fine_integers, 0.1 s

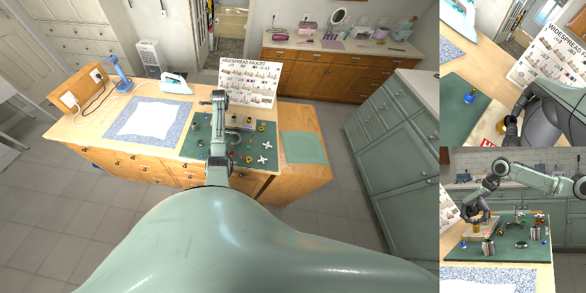R 799 -143 77, 0 0 -100, 93 -36 0, 5, tips 23 38 128, 24 71 131, 8 53 78, -14 51 69. Camera 100 -13 762, 55 -10 -83, -18 -98 0
79865,-14251,7719,-25910,-17749,13,524,2258,3792,12807,2435,7109,13065,828,5342,7803,-1360,5062,6919

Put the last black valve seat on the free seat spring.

79827,-14208,7454,-25913,-17754,10,0,2325,4126,12679,2498,6740,12899,829,5300,7820,-1356,4988,6975
